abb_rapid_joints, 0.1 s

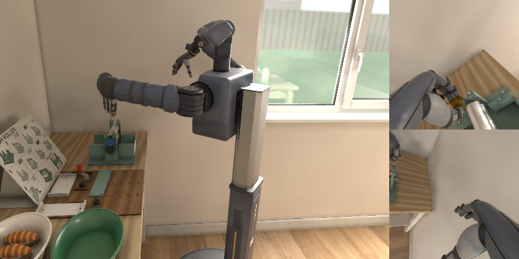R joints 82 73 -43 120 -99 98 -139, 457 -336 418, 0 0 -100, 100 0 0, 96, tips 15 -12 123, 21 106 124, 4 106 125, -13 107 122, -28 104 102. L joints 94 18 -99 63 104 -49 -11, 677 14 231, 0 1 -100, -61 79 1, 18, tips 16 -31 124, 21 -65 126, 4 -64 126, -12 -58 122, -28 -60 109. Torso joints 814. Base. Camera -498 1188 731, 46 -82 -34, -86 -50 4
T_ROB_R: MoveAbsJ [81.6,73.1,-43.2,119.8,-99.2,98.2,-139.2], vmax, fine, tool0;
T_ROB_R: g_MoveTo 96.0;
T_ROB_R: Set_thumb [14.9,-12.1,123.1];
T_ROB_R: Set_index [21.1,105.7,124.2];
T_ROB_R: Set_middle [3.9,106.3,125.3];
T_ROB_R: Set_ring [-12.5,106.7,121.6];
T_ROB_R: Set_little [-28.1,104.4,102.2];
T_ROB_L: MoveAbsJ [94.1,17.7,-99.3,62.7,103.6,-48.5,-10.8], vmax, fine, tool0;
T_ROB_L: g_MoveTo 18.1;
T_ROB_L: Set_thumb [15.6,-31.4,124.1];
T_ROB_L: Set_index [21.4,-64.7,125.7];
T_ROB_L: Set_middle [4.0,-64.2,126.1];
T_ROB_L: Set_ring [-12.5,-58.3,122.0];
T_ROB_L: Set_little [-27.6,-60.4,109.0];
Set_torso [813.8];
Set_base [0.0,0.0,0.0];

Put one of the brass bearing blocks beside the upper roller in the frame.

T_ROB_R: MoveAbsJ [81.6,73.1,-43.3,120.0,-99.3,98.2,-138.9], vmax, fine, tool0;
T_ROB_R: Set_thumb [14.9,-12.0,123.1];
T_ROB_L: MoveAbsJ [92.0,12.8,-98.2,55.8,104.7,-48.4,-14.5], vmax, fine, tool0;
T_ROB_L: g_MoveTo 3.4;
T_ROB_L: Set_thumb [17.4,-52.0,116.7];
T_ROB_L: Set_index [20.6,-51.4,121.7];
T_ROB_L: Set_middle [4.2,-54.3,122.1];
T_ROB_L: Set_ring [-12.5,-58.2,122.0];
T_ROB_L: Set_little [-27.6,-60.3,109.1];
Set_torso [814.8];
Set_base [-0.1,0.0,0.0];
